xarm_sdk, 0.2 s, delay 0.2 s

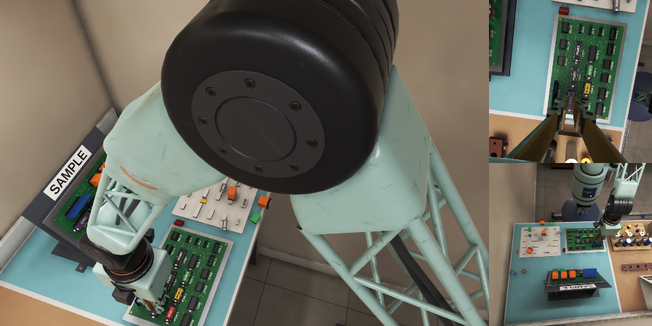R 685 -34 44, 0 0 -100, -100 -1 0, 13. Camera 388 162 907, 20 -60 -77, -95 -31 -1
arm.set_servo_cartesian([684.7, -33.6, 44.2, -179.9, 0.2, -89.4])
arm.set_gripper_position(62)

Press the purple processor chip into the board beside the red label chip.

arm.set_servo_cartesian([684.7, -33.8, 35.3, -180.0, 0.1, -89.4])
arm.set_gripper_position(42)
